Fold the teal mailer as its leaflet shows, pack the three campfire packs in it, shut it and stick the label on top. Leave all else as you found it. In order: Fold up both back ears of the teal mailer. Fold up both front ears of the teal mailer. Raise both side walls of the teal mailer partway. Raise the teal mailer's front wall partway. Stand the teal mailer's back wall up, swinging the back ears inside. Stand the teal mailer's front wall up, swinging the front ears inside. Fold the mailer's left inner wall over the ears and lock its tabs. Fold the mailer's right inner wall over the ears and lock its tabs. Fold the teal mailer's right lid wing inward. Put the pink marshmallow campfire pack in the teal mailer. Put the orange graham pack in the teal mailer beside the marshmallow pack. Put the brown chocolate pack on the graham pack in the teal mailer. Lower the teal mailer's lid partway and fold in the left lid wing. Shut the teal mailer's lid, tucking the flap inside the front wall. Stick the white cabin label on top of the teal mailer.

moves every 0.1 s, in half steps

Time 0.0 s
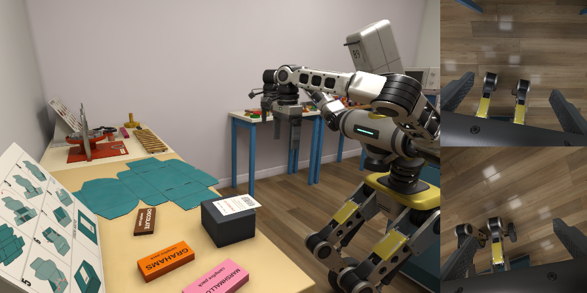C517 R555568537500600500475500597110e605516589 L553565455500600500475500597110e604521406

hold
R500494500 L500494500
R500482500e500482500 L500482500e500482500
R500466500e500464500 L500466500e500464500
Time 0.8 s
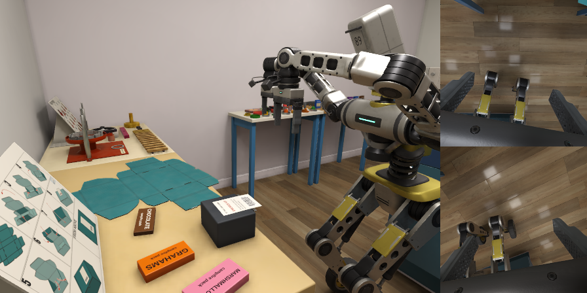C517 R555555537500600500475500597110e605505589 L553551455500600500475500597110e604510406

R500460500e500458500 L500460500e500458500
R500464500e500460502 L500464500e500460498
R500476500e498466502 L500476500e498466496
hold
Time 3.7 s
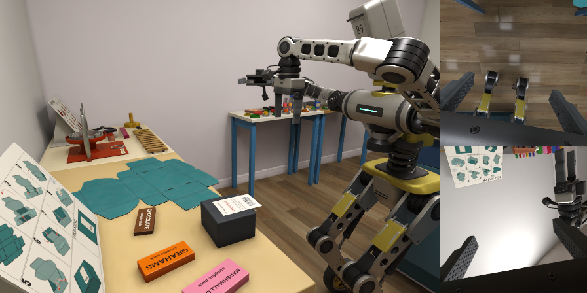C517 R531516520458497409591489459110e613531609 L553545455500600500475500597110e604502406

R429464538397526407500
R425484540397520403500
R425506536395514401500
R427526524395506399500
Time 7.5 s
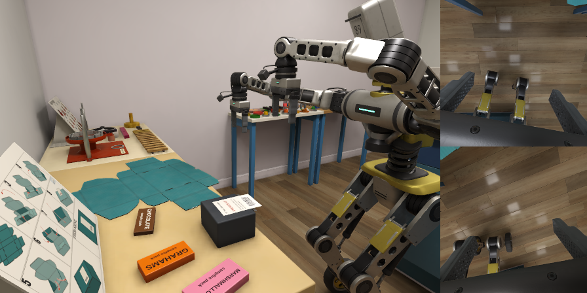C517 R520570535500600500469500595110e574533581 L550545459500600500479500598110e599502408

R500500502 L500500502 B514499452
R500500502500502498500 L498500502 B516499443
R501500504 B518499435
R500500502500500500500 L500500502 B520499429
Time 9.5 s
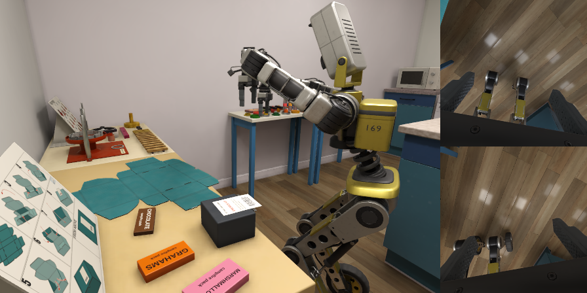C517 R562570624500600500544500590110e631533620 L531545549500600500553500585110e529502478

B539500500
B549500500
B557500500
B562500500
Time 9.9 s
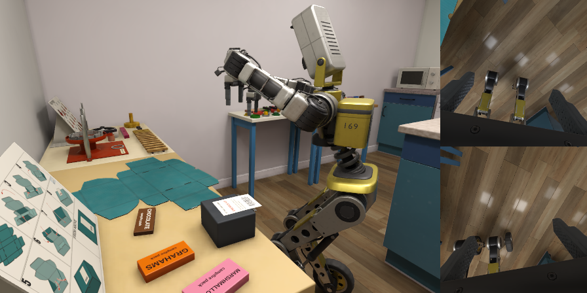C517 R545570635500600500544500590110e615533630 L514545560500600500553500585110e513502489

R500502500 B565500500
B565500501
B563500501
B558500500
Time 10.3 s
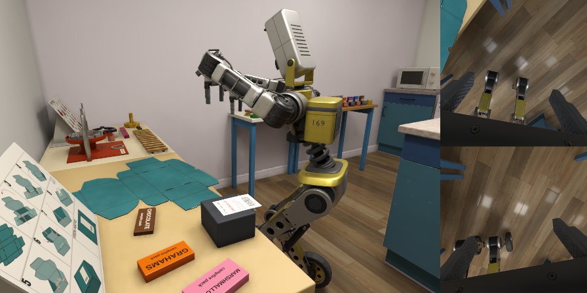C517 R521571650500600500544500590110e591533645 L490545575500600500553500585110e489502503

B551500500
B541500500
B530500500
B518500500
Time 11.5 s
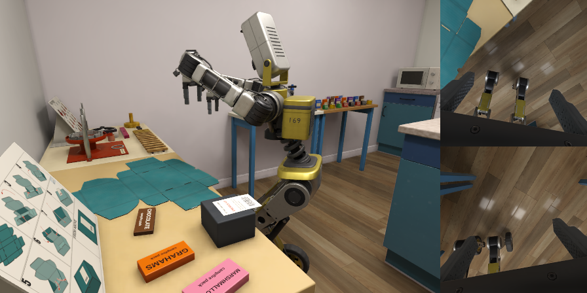C517 R485571652500600500532500595110e555533656 L464545573500600500542500591110e473502502

L499500498 B509501562
B509501568
R499500498 L500500497 B510501573
B510500576
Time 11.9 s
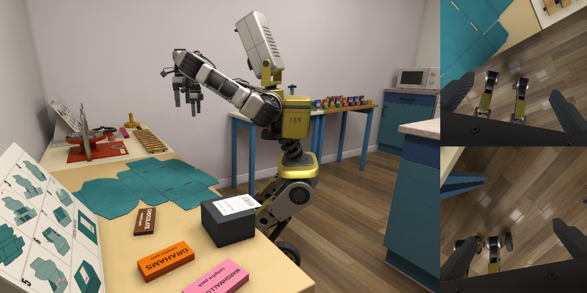C517 R459571634500600500513500599110e526533652 L454545553500600500523500597110e477502485

B510500579
B511501582
R499498498500498500500 B511501584
R499500498 B511501584
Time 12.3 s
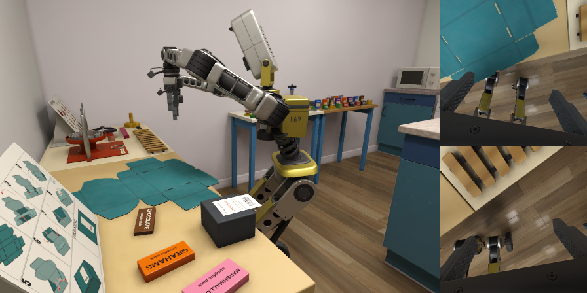C517 R433571606500600500488500599110e494533640 L448545526500600500499500600110e486502466

L500500500 B511501583
B511501581
B511501578
B510501575
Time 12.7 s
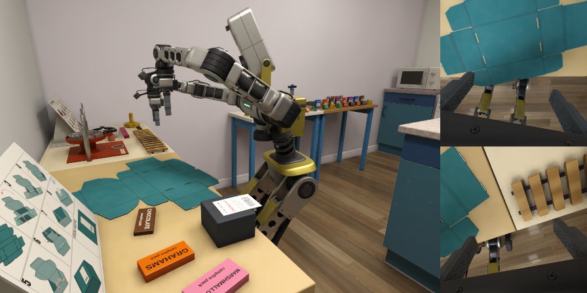C517 R414571573500600500464500593110e465533620 L448545498500600500475500597110e500502449

B509500571
B509500566
B508500559
R500500502 B507501552
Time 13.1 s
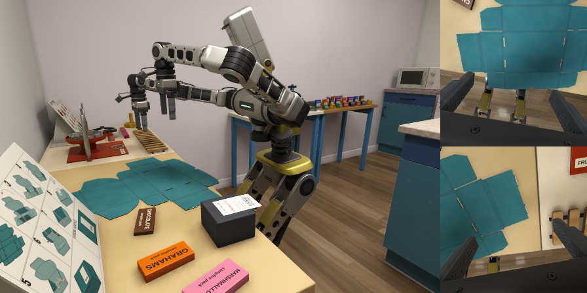C517 R405571543500600500446500584110e446533600 L453545477500600500456500590110e513502439

B506501545
B505500537
L500500502 B504500529
R499500502 B503500520
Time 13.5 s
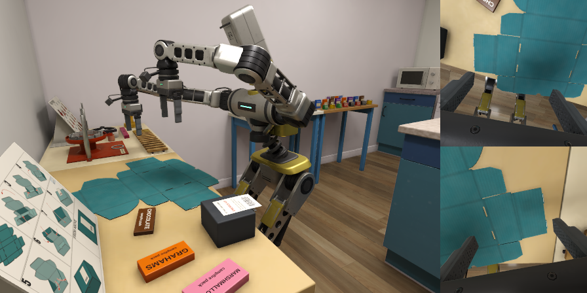C517 R403571525500600500437500578110e437533586 L458545465500600500446500584110e522502434

L499500502 B501500511
R499500504500502500500
hold
hold
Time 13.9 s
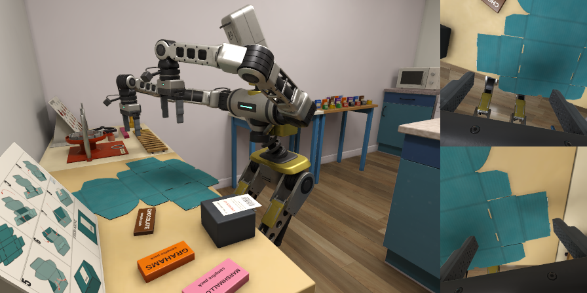C517 R403571523500600500436500577110e436533584 L459545463500600500444500583110e524502434

R501500498
hold
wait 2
E503507
E514530
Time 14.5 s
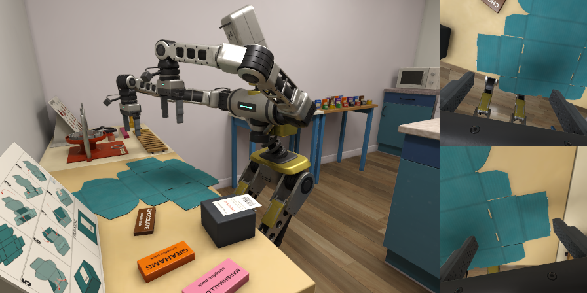C517 R403571522500600500436500577110e436533584 L459545463500600500444500583110e524502433

E528560
E539585
E541591
E533574
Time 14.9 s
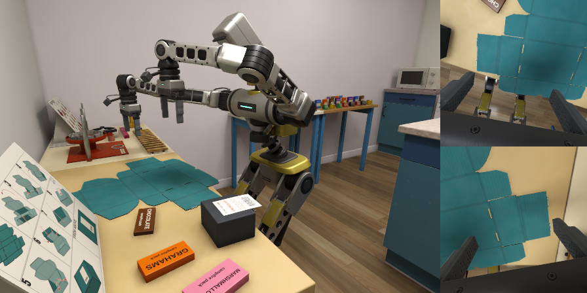C517 R403571522500600500436500577110e436533584 L459545463500600500444500583110e524502433

hold
hold
hold
hold
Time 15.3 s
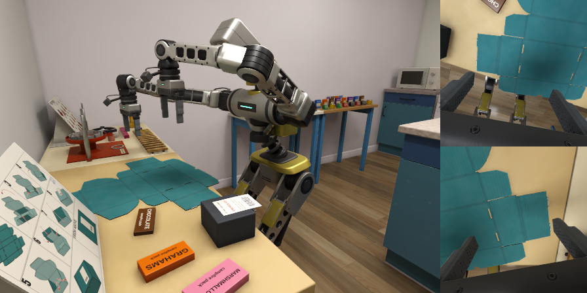C517 R403571522500600500436500577110e436533584 L459545463500600500444500583110e524502433

hold
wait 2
R486528497500500500460 L497530485500498500460
R470556492500502500460 L495564468500496500460
R459580488500502500460 L492592454500496500460
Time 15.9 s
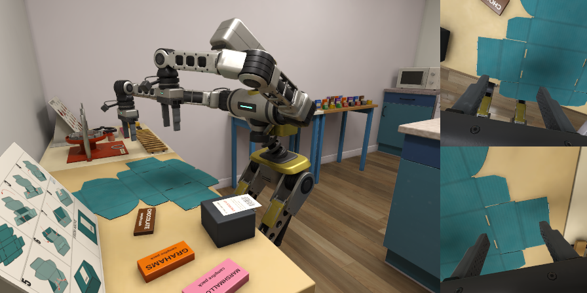C517 R399578521500600500437500577064e435536583 L458554459500600500443500582061e524505431

R455586486499502502460 L491600451500496500460
R462576490499502502460 L492606449500494500460
R473554491500500500466 L493608448500494500469e501544473
R484528496 L493606448500494500500
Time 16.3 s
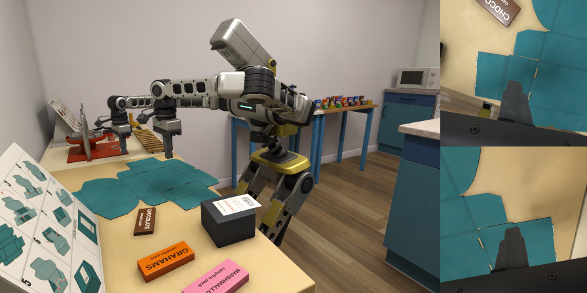C517 R392592519501600500437500578000e434542578 L457576448500600500440500580000e524515424

L492602449
L493584459500496500500
L496560470
L498530483499498502500
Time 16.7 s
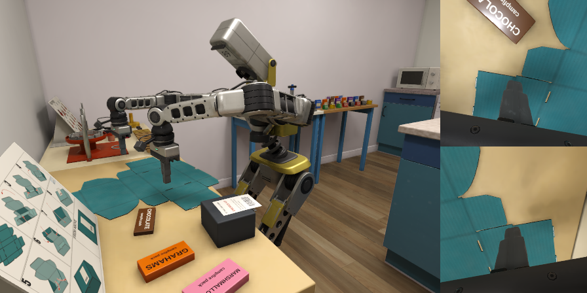C517 R391593519500600500437500578000e434542577 L455593440500600500438500578000e524524420

hold
hold
L499500502
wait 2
R499518497 L497516498
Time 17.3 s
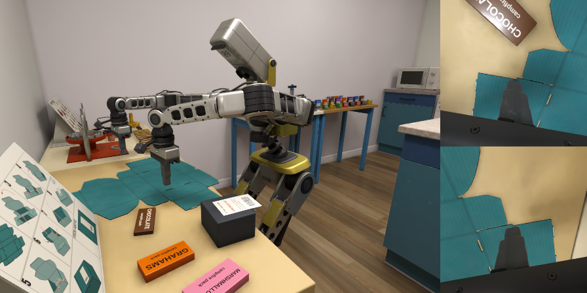C517 R391593519500600500437500578000e434542577 L455593439500600500438500578000e524525420

R496536495 L494536499
R492552493 L490552497
R492556491e501514489 L490556494
R494560490e501516487 L490560494
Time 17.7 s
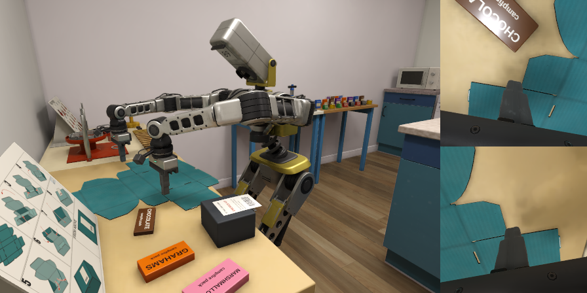C517 R390603518500600500437500578000e434546575 L453602439500600500438500578000e521530421

R495558493 L490558497
R498546496 L495544502
R501528498 L497526501
R501512498 L500512500
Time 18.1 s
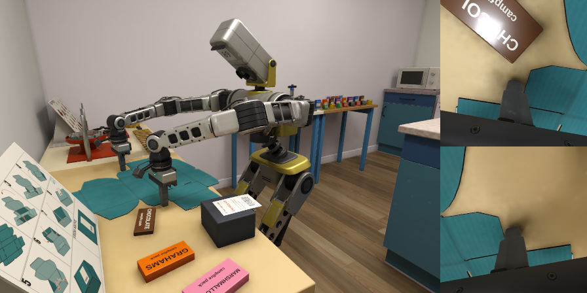C517 R389612517500600500437500578000e434549573 L452612439500600500438500578000e519536422

L500508500
hold
hold
R506506494 L494504506
R511502488 L491502511
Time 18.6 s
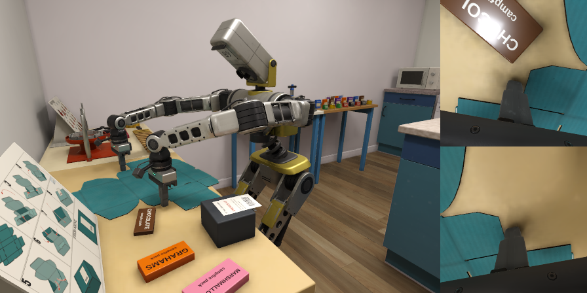C517 R389611517500600500437500578000e434550573 L452612439500600500437500578000e519536422

R513502485 L489502515
R509500489 L491500511
R504498493498500499500 L495496509
R505490491 L495490509
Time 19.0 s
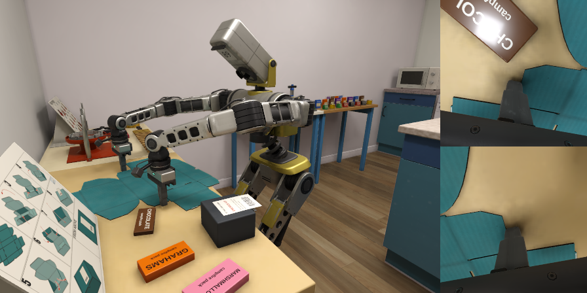C517 R391611515500600501438499578000e434550572 L451611440501600499437501578000e518536423

R508478491 L494478510
R509466489 L491466511e497478505
R513460485 L488458516
R516458479 L485458522
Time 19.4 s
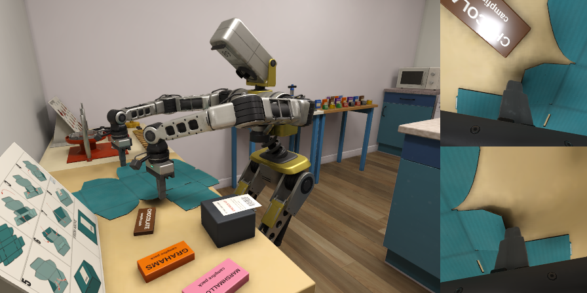C517 R392604514499600501438499578000e434547572 L450605441501600499437501578000e518532424

R519462474 L482462527
R519470474 L482468527
R510488487 L490484513
R498506503 L504504498
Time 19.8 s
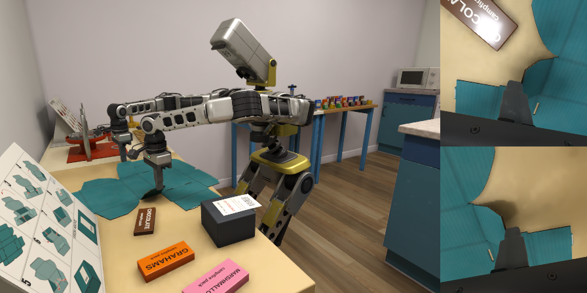C517 R393599512500600501438499578000e434544571 L448599443500600499437501578000e516529426

R485526519 L518526480
R477540528 L526540471
R481550526 L518550476
R492548509 L508550491
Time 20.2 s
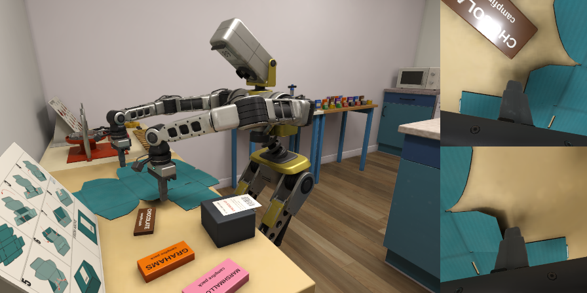C517 R390608516500600500437500578000e434548573 L452608439500600500438500578000e520533422

R503532495 L497532505
R510508487 L490506513
R511484488498500499500 L488484514502500501500
R510468487493500496500 L489470512506500506500
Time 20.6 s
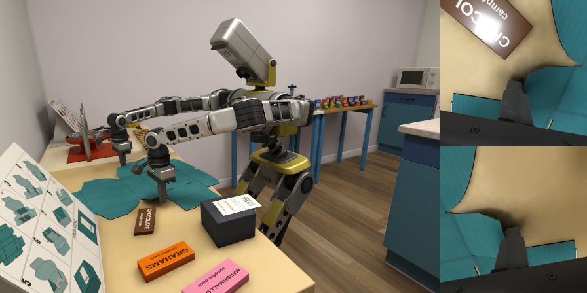C517 R391608514501600499437501578000e434549572 L450608441499600501437499578000e518535423

R517458478484500488500 L484458521515500513500
R525454468475500479500 L476452530526500519500
R532456460471500474500e502496505 L467456541530500524500
R537466454468500475500e500502504 L463466546532500525500
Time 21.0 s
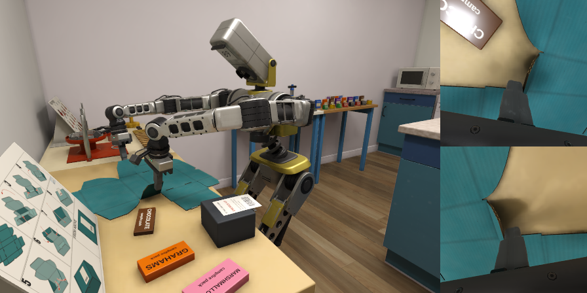C517 R397599507515597481439525576000e434548574 L445599448485597519439476576000e522534420

R540478449470500476500e502508504 L460480551530500524500
R541494448473500478500 L459492552528500523500
R540508449475500479500 L459508552525500521500e494528503
R539520451478500483500 L462522547522500517500
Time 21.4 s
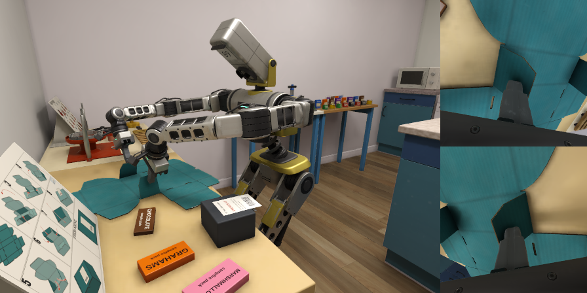C517 R406599497530588463445548568000e434551573 L436599459470588537445452569000e522539419

R534532457483500486500 L466534543517500514500
R531540462487500490500 L470540536513500510500
R524538470492500493500 L476536530508500507500
R520532477495500497500 L482532524
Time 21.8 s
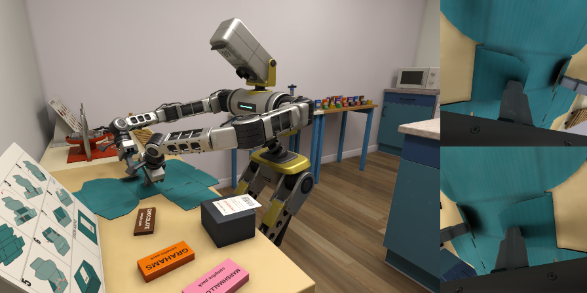C517 R412606489536582456448557564000e435558571 L430606466464582544449443564000e519547422

R512520486 L489520515502500501500
R500504500502500501500 L499504502500500500500
R483482522510500506500 L517482478492500493500
R462462547519500515500 L537462452481500485500
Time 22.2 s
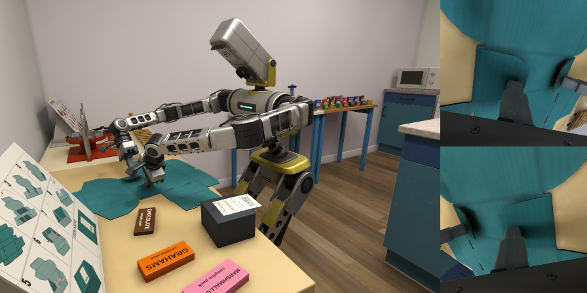C517 R410605491533585459447553566000e435558571 L432605464467585541447447566000e518547423

R447454569529500526500 L555454432468500475500
R446462582540500532500e494442519 L569462431460500468500
R478478596539500529500 L589478456462500469500
R517492604532500525500 L607492494468500475500e529442485
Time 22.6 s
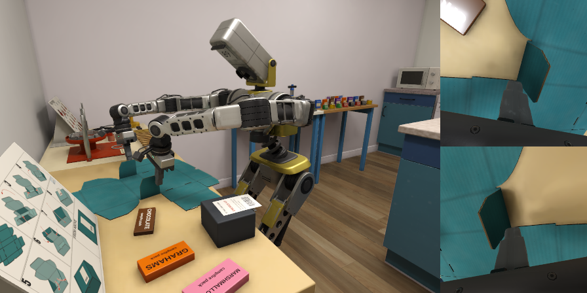C517 R402599506516597480439526575000e434547577 L445599453484596520440474575000e522533420

R547506607522500517500 L615504524478500483500e532450484
R564510603515500511500 L615510540485500487500
R572514600511500509500 L616514547488500489500
R574514601511500509500 L617514550488500489500
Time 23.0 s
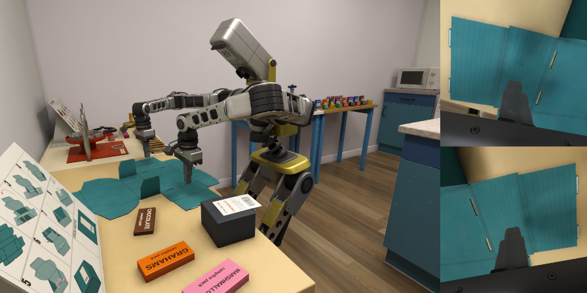C517 R416601531504600494438507578000e440546599 L472601462494600506438492578000e529524416

R574516601512500507500 L615516549490500490500e514474499
R570520595510500506500 L609520548492500491500
R558528572 L585526541494500494500
R542532544503500499500 L556530532498500496500
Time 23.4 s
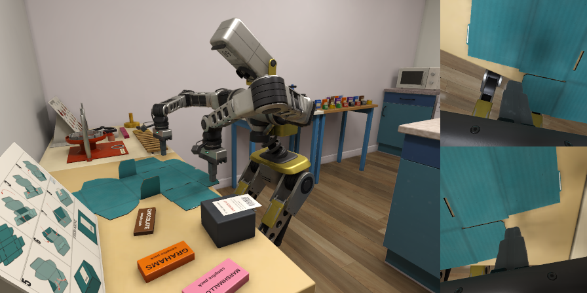C517 R430606549500600499438500578000e451545617 L493605471499600500437500578000e531521416

R520522521503500499500 L525522517
R508508507
L502502501
L500500500
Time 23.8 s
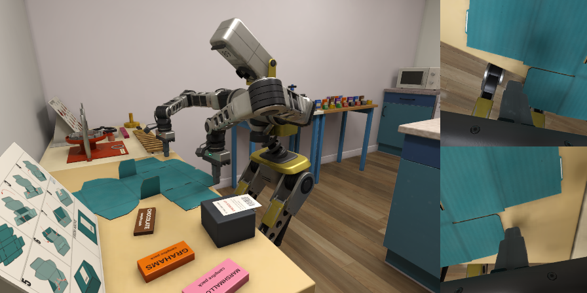C517 R432607551500600500438500578000e453545619 L495607472500600500437500578000e529522417

R498502499 L500502500
R500512496 L498512499
R503522495 L498522499
R502522497 L498522499
